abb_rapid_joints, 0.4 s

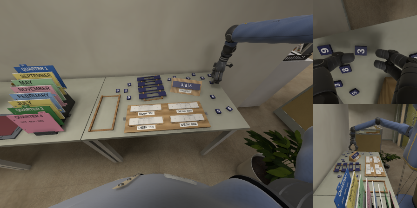R joints 111 43 -129 76 -69 21 -48, 886 -492 41, -2 1 -100, -98 19 2, 47, tips 0 -36 158, 15 34 160, -15 34 160. Torso joints 574. Base. Head 1 50. Camera 135 -7 605, 64 1 -77, 1 -100 -1
MoveAbsJ [110.6,42.7,-129.3,75.6,-69.5,21.3,-47.7], vmax, fine, tool0;
g_MoveTo 47.4;
Set_thumb [0.0,-36.1,158.4];
Set_index [15.2,34.0,160.0];
Set_middle [-15.2,33.7,159.8];
Set_torso [573.6];
Set_base [0.0,0.0,0.0];
Set_head [0.6,49.6];

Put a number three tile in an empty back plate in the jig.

MoveAbsJ [109.0,42.5,-129.2,74.8,-68.1,19.8,-47.0], vmax, fine, tool0;
g_MoveTo 47.2;
Set_thumb [0.0,-36.0,158.8];
Set_middle [-15.2,33.0,159.7];
